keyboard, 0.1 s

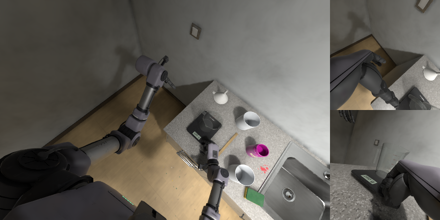R 270 880 116, -16 76 63, 29 -57 77, 0, tips 21 44 80, 20 48 125, 5 43 74, -11 40 66, -27 37 59. L 29 606 403, 66 71 -24, 32 -56 -77, 96, tips 15 12 123, 26 -105 124, 5 -106 125, -16 -106 122, -40 -102 103. Base. Head 32 68. Camera 906, 0 93 37, 100 0 0

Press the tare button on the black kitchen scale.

R> f2
